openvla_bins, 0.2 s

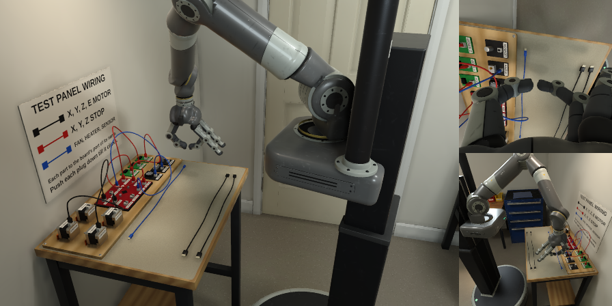R -153 -19 1336, 0 86 51, 98 9 -16, 6, tips 0 -16 158, 30 123 159, 0 13 160, -30 125 157. Base. Camera 694, -1 -89 -45

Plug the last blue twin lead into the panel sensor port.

118 145 151 127 135 131 10 128 128 128 128 128 128 128 128 128 128 128 128 128 128 128
